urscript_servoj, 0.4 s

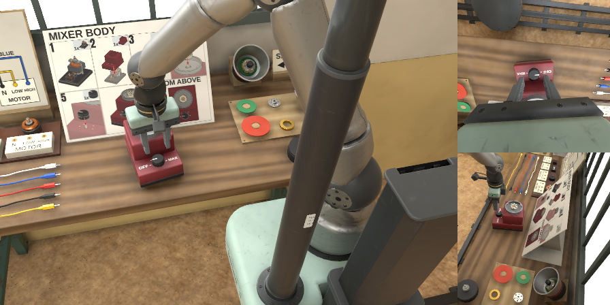R joints -45 23 4 117 -3 39 41, 334 331 128, 0 0 -100, -16 99 0, 40. Torso joints 520. Camera -381 353 884, 64 -18 -74, -24 -97 3
servoj([-0.7815, 0.4045, 0.0727, 2.0499, -0.0442, 0.6851, 0.7177])
rq_move(163)
set_torso([0.520])

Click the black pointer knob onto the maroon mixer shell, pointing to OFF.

servoj([-0.7954, 0.2585, 0.0894, 2.0479, -0.0300, 0.8330, 0.7369])
rq_move(66)
